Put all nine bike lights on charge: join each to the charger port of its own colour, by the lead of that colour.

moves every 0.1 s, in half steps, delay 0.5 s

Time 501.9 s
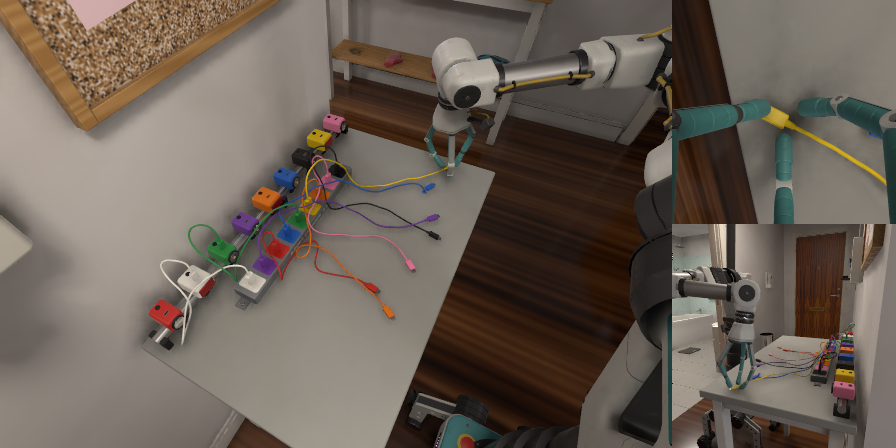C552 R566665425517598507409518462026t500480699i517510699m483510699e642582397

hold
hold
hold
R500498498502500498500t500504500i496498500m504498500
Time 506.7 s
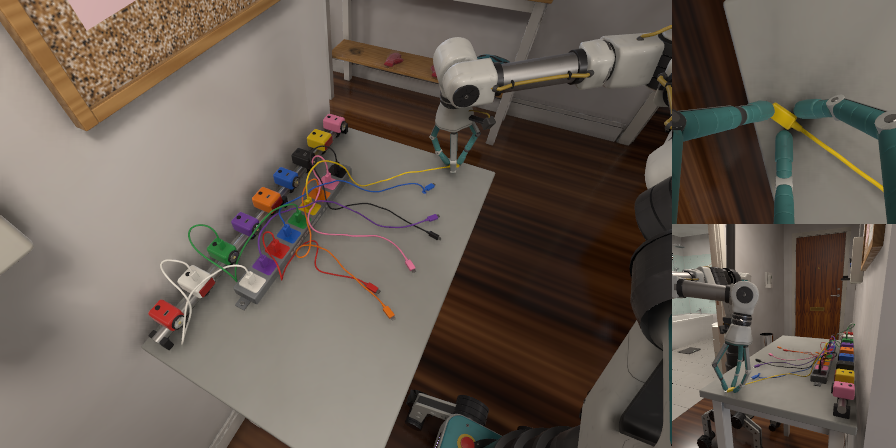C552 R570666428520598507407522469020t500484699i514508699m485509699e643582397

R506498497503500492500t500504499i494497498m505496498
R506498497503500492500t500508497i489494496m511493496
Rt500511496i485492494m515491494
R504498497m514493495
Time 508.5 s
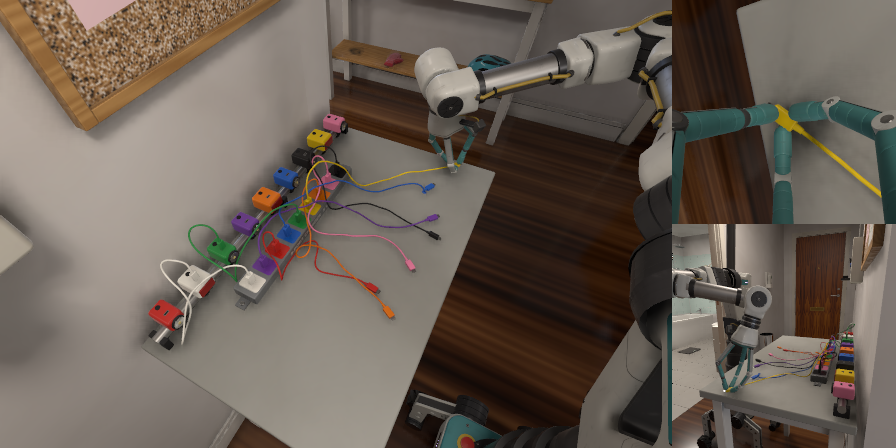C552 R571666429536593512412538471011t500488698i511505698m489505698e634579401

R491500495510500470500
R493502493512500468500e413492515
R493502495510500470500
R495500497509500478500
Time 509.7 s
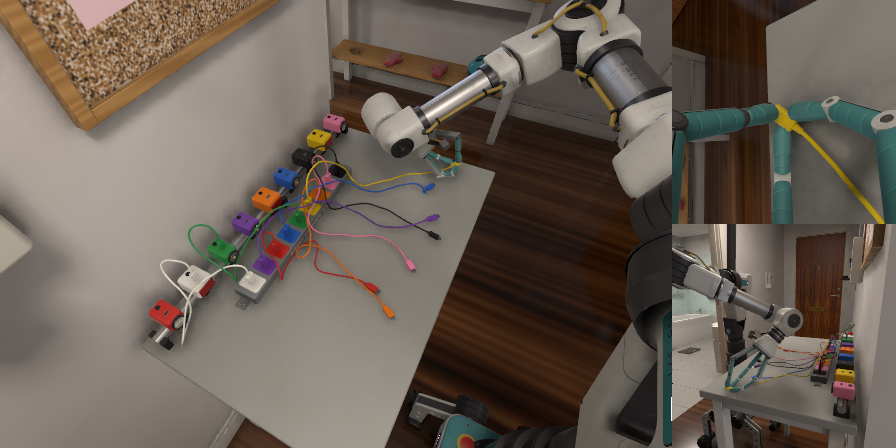C552 R570666428569568524435573479011t500488698i510505698m489504698e603575408

R500486498
R497480496498502502500
R493474493497504505500
R488470490497506510500
R484468486496510515500
R479468481495514519500
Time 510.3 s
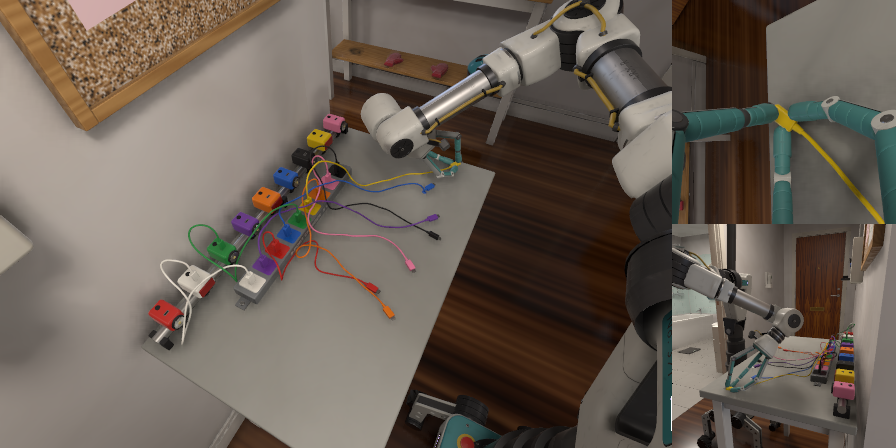C552 R570666428569568524435573479011t500488698i510505698m489504698e603575408

R473468478494516525500i487495496m513495495
R466468473494520529500
R461468471495522533500
R455470470495524537500
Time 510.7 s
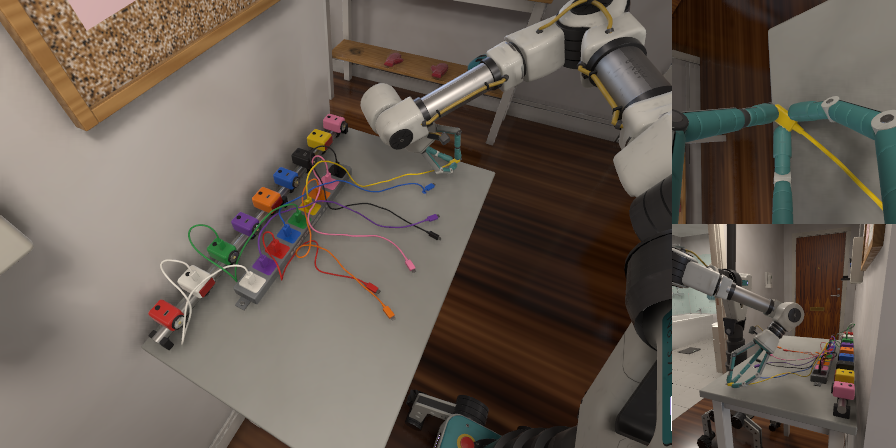C552 R568662427567571521432570479011t500488698i510505698m489505698e604574408

R451474471495524537500
R449478471496524539500
R448482473498524539500
R448484475498524539500e535500493
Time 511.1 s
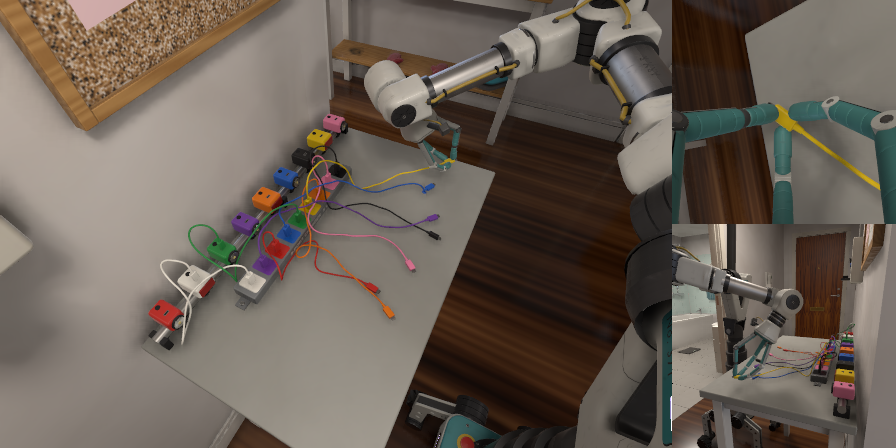C552 R562657422555583511419556485011t500488698i511505698m490505698e610572407

R446486478500524538500e535502491
R445488480502524538500e535502493
R445492482504524538500
R443494486506524540500
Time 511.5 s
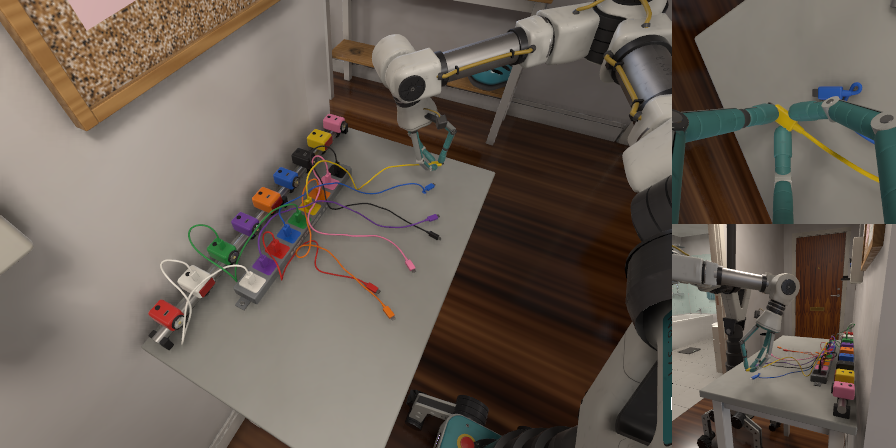C552 R553655418539592503408539495011t500488698i511505698m490505698e615572406

R444494488506524540500
R444496492508524539500
R443496494509524537500
R441498496511524537500
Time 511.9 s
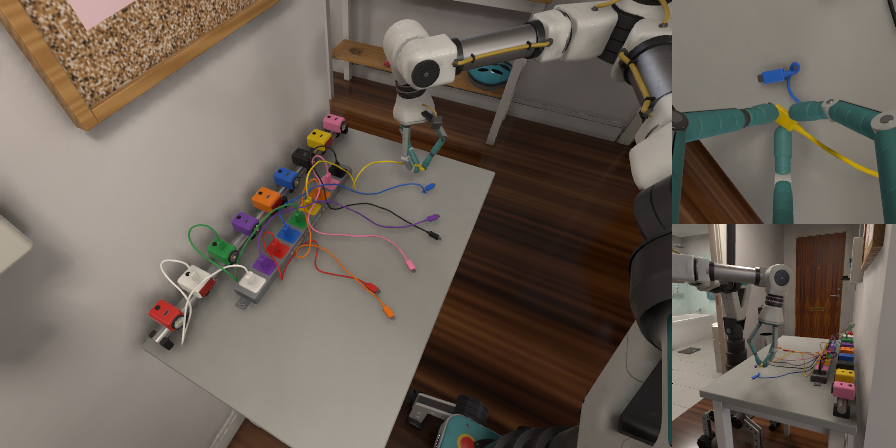C552 R543653414517598499402517508011t500488698i511505698m490505698e621573405

R441498500511524537500
R446500502513524536500
R448502506513522534500
R453502507513520532500
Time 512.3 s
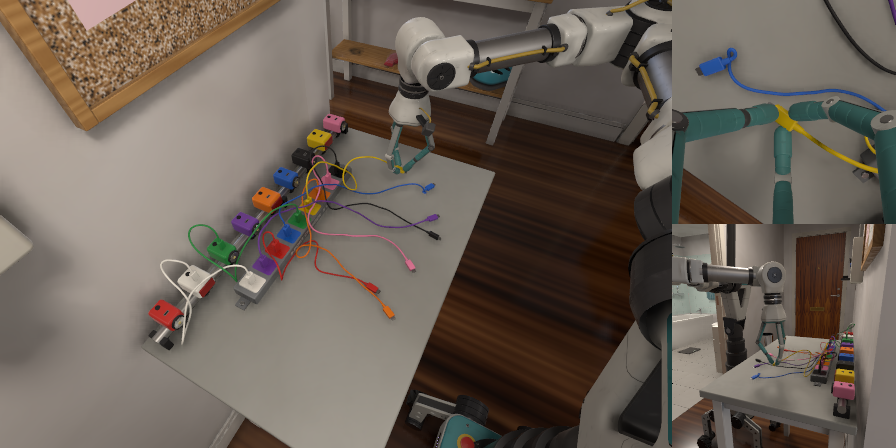C552 R531653413495600501403495523011t500488698i511505698m490505698e626574404

R458502506512518529500
R467502507511514523500
R472500504509512517500
R482498503506508511500
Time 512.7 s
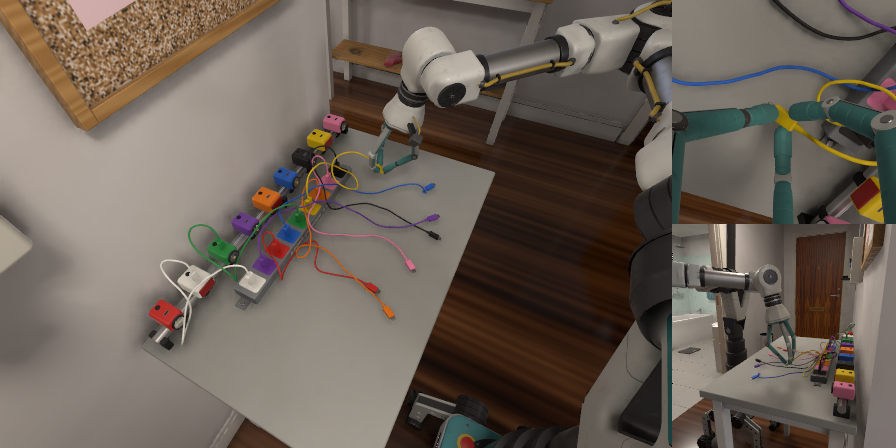C552 R520653414475596511410473535011t500488698i511505698m490505698e629576403

hold
hold
R502498498
hold
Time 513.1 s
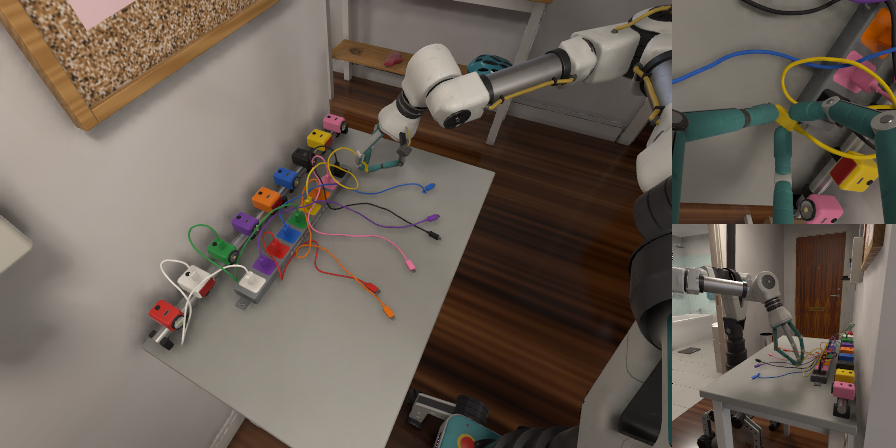C552 R512654416462590520420457541011t500488698i511505698m490505698e631578402

hold
hold
R507496495497496494500
R515494492494492489500
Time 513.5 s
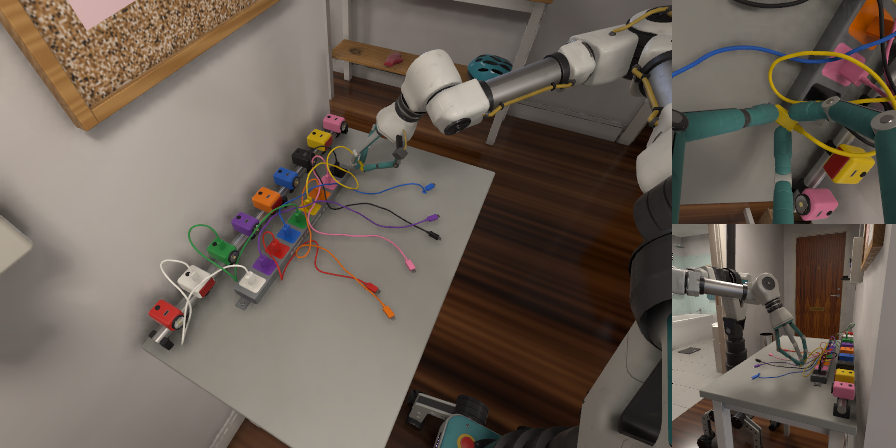C552 R510653417459588523423453543011t500488698i511505698m490505698e631579402

R523492491491490481500
R529490490488486475500
R537492491485484470500
R543492492485482466500
R546492495484480462500
R546492497486480460500e459476512
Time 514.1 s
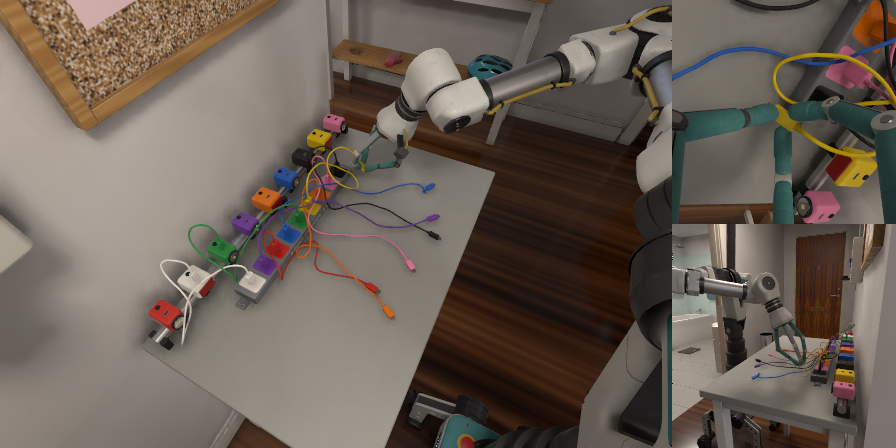C552 R512654416462590520420457542011t500488698i511505698m490505698e630578402

R547494501486480460500e455476513
R547498503488480459500e453476513
R549500505488480459500e449480511
R548502509490480459500
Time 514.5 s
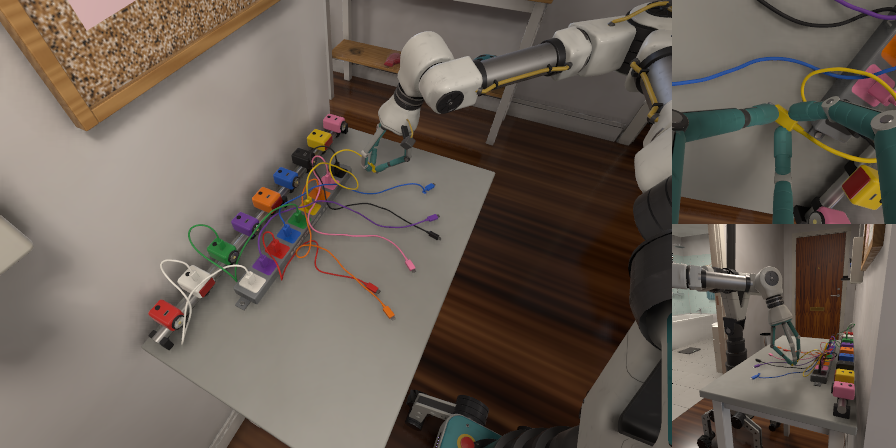C552 R518653415474596511412472537011t500488698i511505698m490505698e628577403

R546502509492480457500
R546504511492480459500
R544508512494480456500
R544510514496480458500
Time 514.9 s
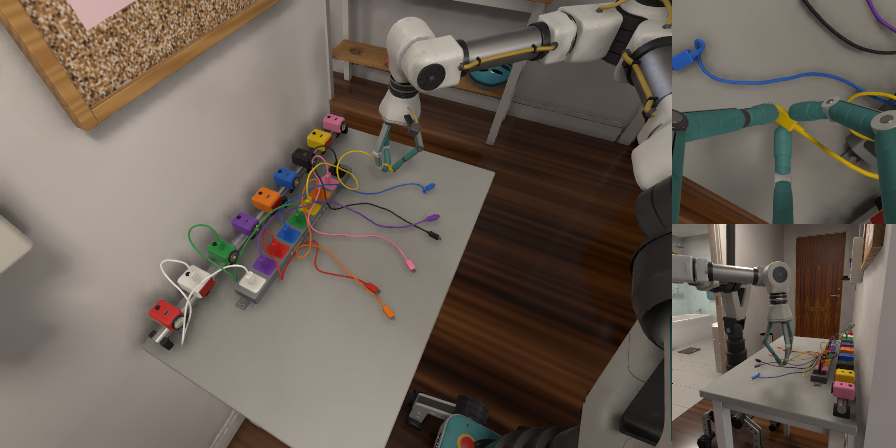C552 R527653414497600501404497527011t500488698i511505698m490505698e621573405

R544512514498480458500
R543514516498480458500
R541518516500480458500
R539522517500480458500
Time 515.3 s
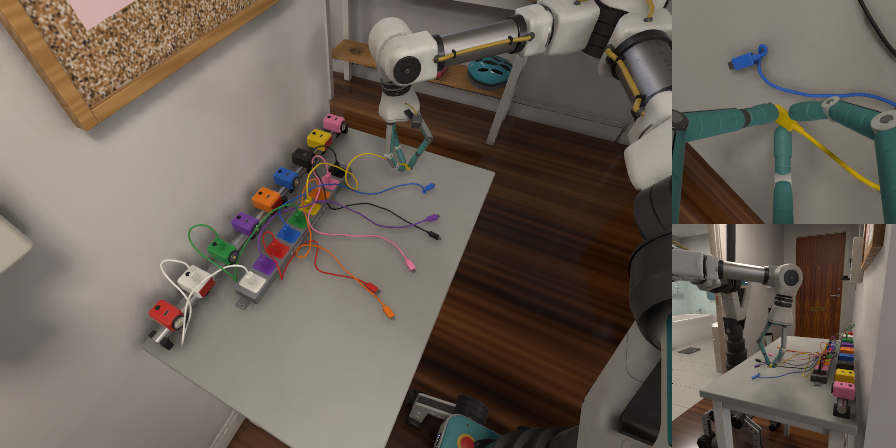C552 R537654416521598497404522515011t500488698i511505698m490505698e612570407

R537524515502480459500e433506500
R533526515503482463500
R526530514504486469500
R524532513503488477500
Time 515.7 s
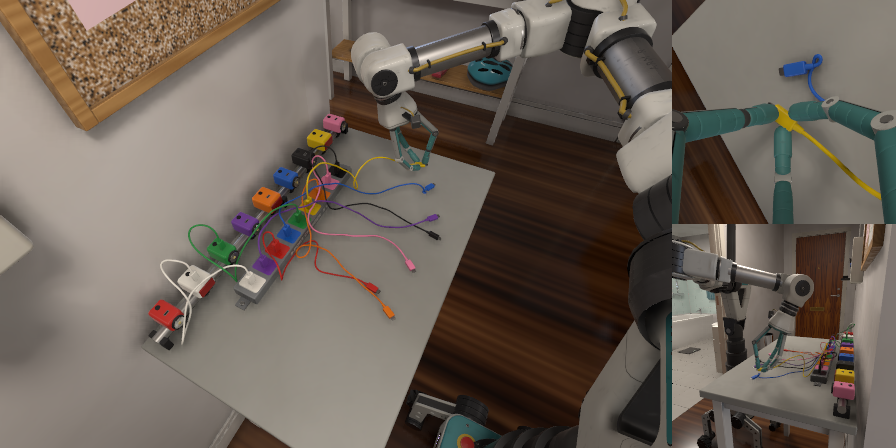C552 R546656419545589498411545503011t500488698i511505698m490505698e602569407

R517532508502492486500
R511528504
R506516499
hold
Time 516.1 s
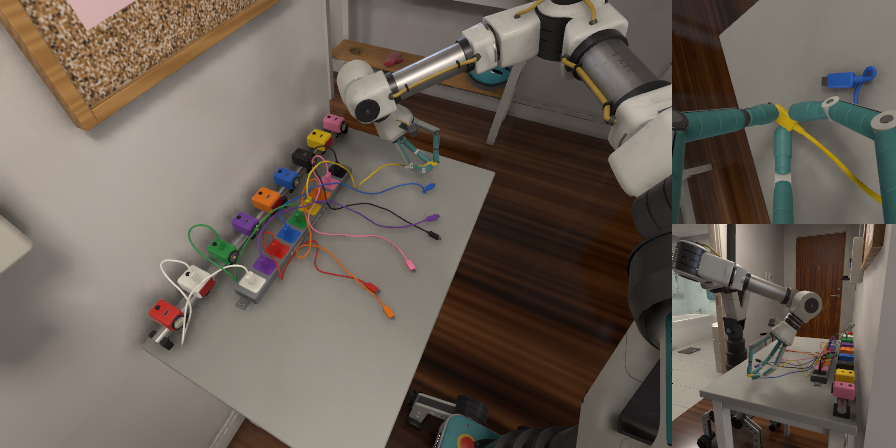C552 R554659423565576505425565494011t500488698i511505698m490505698e592570407

Ri486495495m512495496
R504498497
hold
hold
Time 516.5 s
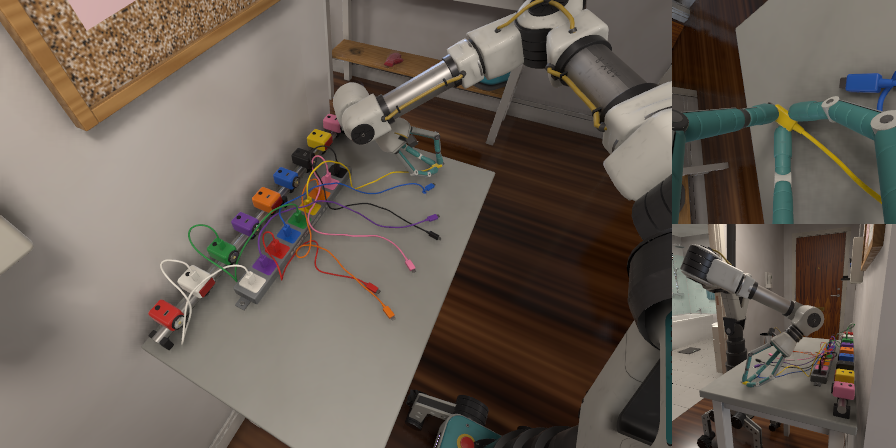C552 R557664426573568510433573491011t500488698i511505698m490505698e586573407

hold
hold
Rt500507498i487496496
Rt500506499i489497497m510496497
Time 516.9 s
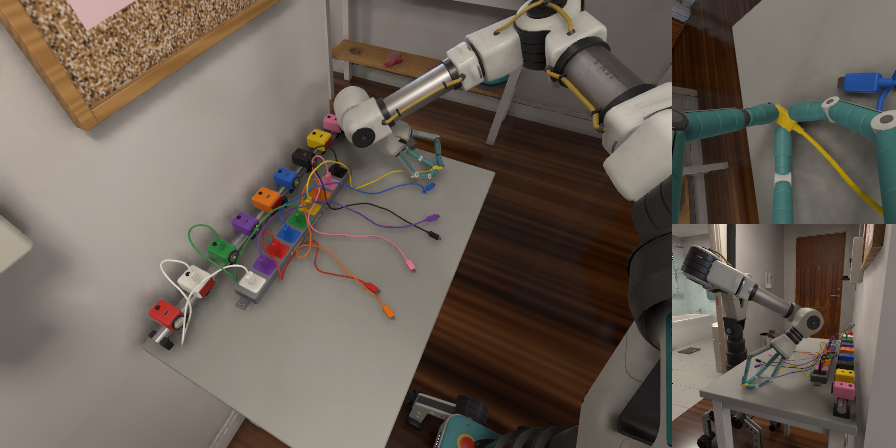C552 R558666426573568510433573491011t500488698i510505698m489505698e587573407

R502496498t500505499i490497497m509497498
Rt500503499i492498498m507498498
Rt500501499i494499498m505499498
Rt500497501i498500499m504500499
Rt500496501i499500499m502501499
Rt500496502i502502501m498503501
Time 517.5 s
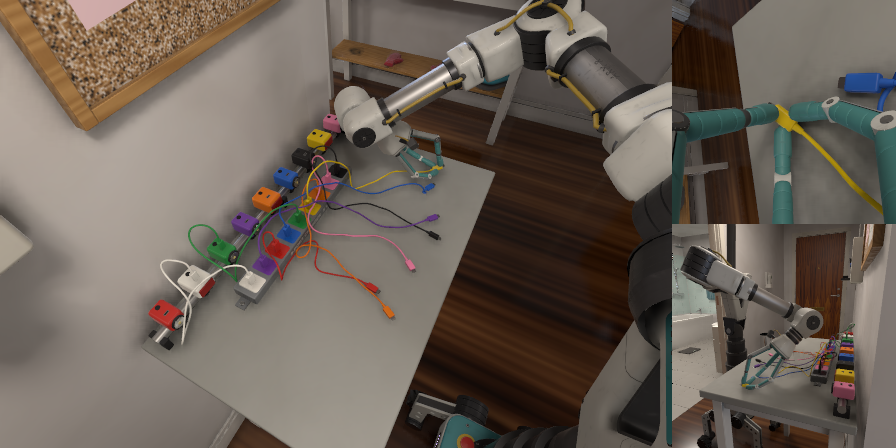C552 R558666426573568510432573491011t500488698i510506698m489505698e587573407

Ri502503501m498503501
Ri502503502m499503501
Ri501501501m500501500
hold
